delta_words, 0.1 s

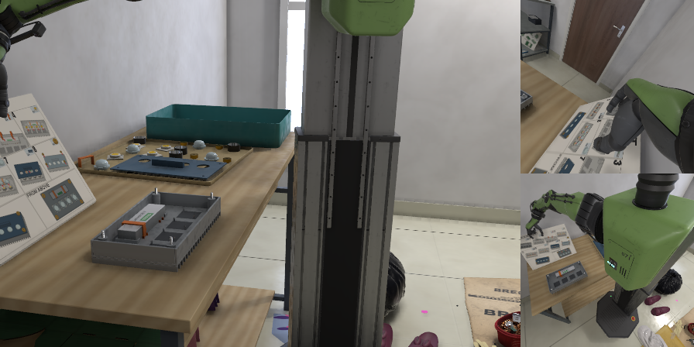R -525 199 1062, 7 99 -7, -14 -6 -99, 36, tips 15 12 124, 15 82 125, 6 43 74, -10 40 66. Base. Camera 461, 0 28 96, 100 -2 0

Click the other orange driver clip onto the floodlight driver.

R left 11 up 32 away 23 ccw 3 tipleft 2 close 1t500500500i500500500m500500500r500500499 B500500500
